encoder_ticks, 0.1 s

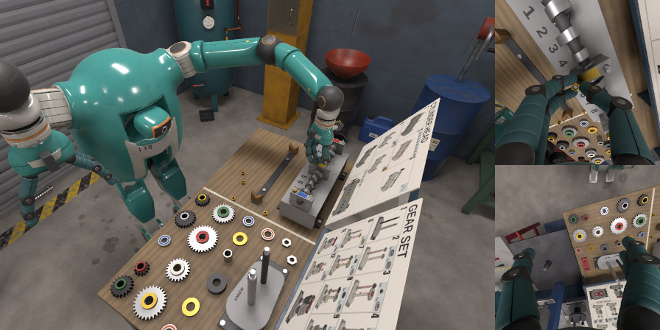R joints 126 85 -84 96 -62 107 131, 418 -319 1205, 0 1 -100, 0 100 1, 126, tips 0 -75 146, 12 74 147, -12 74 147. L joints 103 61 -96 62 -70 81 -2, 592 335 975, -1 -1 -100, 93 -36 0, 1, tips 0 10 145, 12 -8 146, -12 -7 146. Torso joints 471. Base. Camera 901 -341 1629, -49 53 -70, 73 69 1
3477,3018,1097,3138,1342,3268,3535,126,0,-75,146,12,74,147,-12,74,147,3220,2739,960,2751,1251,2972,2029,1,0,10,145,12,-8,146,-12,-7,146,471,0,0,2048

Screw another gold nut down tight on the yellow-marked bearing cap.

3476,3016,1097,3138,1343,3268,3536,126,0,-75,146,12,74,147,-12,74,147,3203,2741,994,2752,1227,2987,1698,0,0,4,142,12,-3,143,-12,-3,144,471,0,0,2048
